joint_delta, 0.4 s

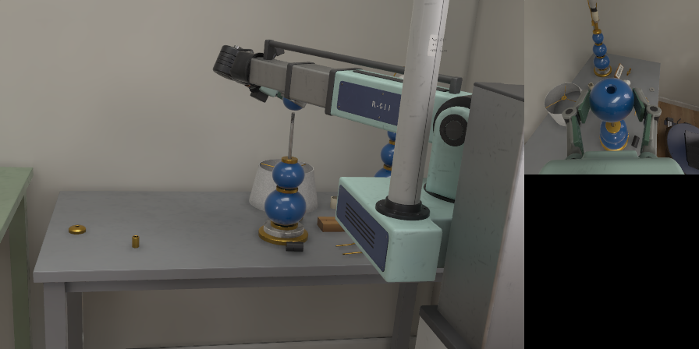R joints -34 92 107 107 -64 -103 -86, 680 186 1118, 31 -84 -44, -94 -35 0, 64. Torso joints 706. Base. Camera -983 609 1412, 94 -20 -29, -18 -98 7

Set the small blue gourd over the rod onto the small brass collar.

R500472500500506513526490 B500500500
